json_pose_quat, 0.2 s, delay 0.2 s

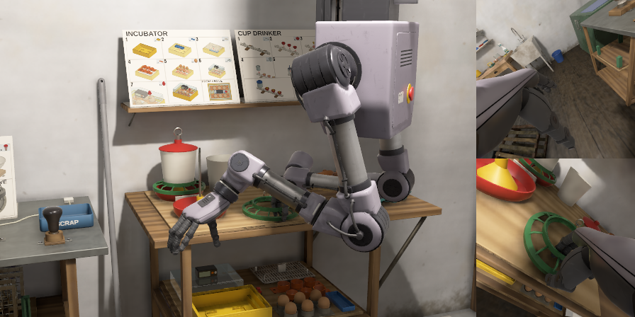R 376 -374 27, 1 -1 -100, 72 -69 1, 33, tips 15 23 124, 23 72 125, 5 69 124, -11 40 60, -27 38 55. L 350 226 125, 12 1 -99, -62 -78 -8, 96, tips 15 12 123, 26 -105 124, 5 -106 125, -16 -106 122, -40 -102 103. Base. Camera -378 1418 641, 44 -87 -21, -89 -45 0
{"right": {"position": [0.376, -0.374, 0.027], "rotation": [0.005, 0.920, 0.392, 0.005], "gripper": 0.033, "thumb": [0.015, 0.023, 0.124], "index": [0.023, 0.072, 0.125], "middle": [0.005, 0.069, 0.124], "ring": [-0.011, 0.040, 0.060], "little": [-0.027, 0.038, 0.055]}, "left": {"position": [0.350, 0.226, 0.125], "rotation": [0.026, -0.942, 0.330, -0.054], "gripper": 0.096, "thumb": [0.015, 0.012, 0.123], "index": [0.026, -0.105, 0.124], "middle": [0.005, -0.106, 0.125], "ring": [-0.016, -0.106, 0.122], "little": [-0.040, -0.102, 0.103]}, "base": [0.000, 0.000, 0.000]}

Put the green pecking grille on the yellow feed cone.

{"right": {"position": [0.376, -0.374, 0.040], "rotation": [0.006, 0.920, 0.392, 0.005], "gripper": 0.018, "thumb": [0.016, 0.036, 0.122], "index": [0.022, 0.066, 0.124], "middle": [0.005, 0.067, 0.123], "ring": [-0.011, 0.041, 0.058], "little": [-0.027, 0.039, 0.053]}}
